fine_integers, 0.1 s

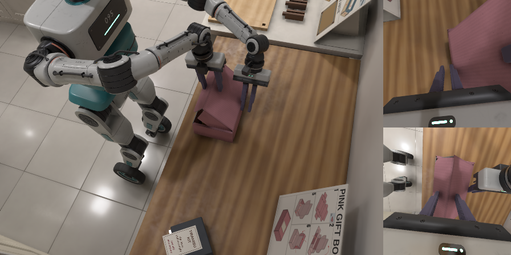R 486 27 176, 13 1 -99, 99 6 13, 52. L 618 41 76, 3 -43 -90, -100 -6 0, 17. Base. Camera 779 -613 1133, -27 41 -87, 92 39 -10
48585,2695,17636,20951,22211,1471,5177,61776,4110,7581,20436,-19237,4621,1738,0,0,0

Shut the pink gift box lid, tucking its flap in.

48466,2622,15831,20497,21763,2349,5130,61710,4126,7480,20419,-19246,4555,1785,10,-3,1
